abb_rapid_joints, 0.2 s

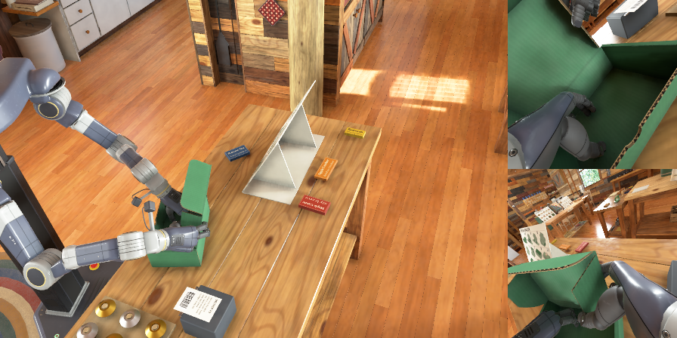R joints 26 48 -32 66 68 -69 23, 633 -98 157, -13 82 -56, 99 6 -14, 60, tips 15 8 124, 24 84 125, 6 82 125, -10 40 64, -21 39 58. L joints 14 36 -57 84 11 -72 32, 546 15 20, 1 0 -100, -97 24 -1, 58, tips 15 -10 124, 24 -83 125, 7 -83 125, -10 -40 66, -21 -39 59. Torso joints 565. Base. Camera 1070 -938 1169, -19 73 -66, 98 18 -9
T_ROB_R: MoveAbsJ [26.1,47.6,-31.8,66.2,68.4,-68.8,23.0], vmax, fine, tool0;
T_ROB_R: g_MoveTo 60.3;
T_ROB_R: Set_thumb [15.1,7.7,124.2];
T_ROB_R: Set_index [23.8,83.6,125.3];
T_ROB_R: Set_middle [6.3,82.3,124.6];
T_ROB_R: Set_ring [-10.2,40.5,64.5];
T_ROB_R: Set_little [-21.3,39.4,58.2];
T_ROB_L: MoveAbsJ [14.1,36.1,-56.6,84.5,11.1,-71.5,31.7], vmax, fine, tool0;
T_ROB_L: g_MoveTo 58.1;
T_ROB_L: Set_thumb [14.7,-10.3,124.1];
T_ROB_L: Set_index [23.8,-83.3,125.0];
T_ROB_L: Set_middle [6.6,-83.5,125.3];
T_ROB_L: Set_ring [-9.8,-40.2,65.9];
T_ROB_L: Set_little [-21.5,-39.1,59.5];
Set_torso [564.7];
Set_base [0.0,0.0,0.0];

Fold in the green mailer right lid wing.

T_ROB_R: MoveAbsJ [27.3,47.8,-31.2,65.6,69.1,-69.9,21.4], vmax, fine, tool0;
T_ROB_R: g_MoveTo 45.3;
T_ROB_R: Set_thumb [15.1,12.9,124.2];
T_ROB_R: Set_index [23.8,80.6,125.3];
T_ROB_R: Set_middle [6.3,80.3,124.6];
T_ROB_R: Set_ring [-10.2,40.5,61.5];
T_ROB_R: Set_little [-20.3,39.0,56.4];
T_ROB_L: g_MoveTo 58.6;
T_ROB_L: Set_thumb [14.9,-10.0,124.1];
T_ROB_L: Set_index [23.7,-83.5,125.0];
T_ROB_L: Set_middle [6.7,-83.2,125.3];
T_ROB_L: Set_ring [-9.8,-40.3,65.9];
T_ROB_L: Set_little [-21.0,-39.1,58.9];
Set_base [0.0,-0.1,0.0];
